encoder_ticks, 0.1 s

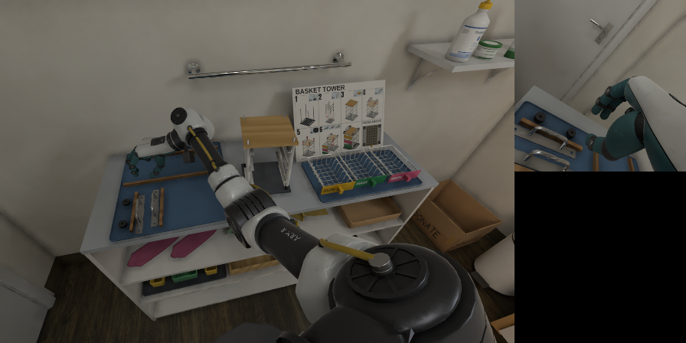R joints 49 12 63 64 -77 -61, 668 -168 172, 25 37 -89, 47 76 45, 28, tips 15 25 125, 24 68 126, 7 69 125, -10 40 66, -22 39 60. Torso joints 359. Base. Head -43 43. Camera 68 -60 684, 51 -50 -70, -68 -73 2
2605,2189,2761,2776,1169,1359,28,15,25,125,24,68,126,7,69,125,-10,40,66,-22,39,60,359,0,0,2048,1558,2537

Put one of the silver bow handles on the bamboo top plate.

2603,2191,2789,2776,1162,1375,29,15,25,125,24,69,125,7,69,125,-10,40,66,-21,39,59,334,0,0,2048,1560,2535
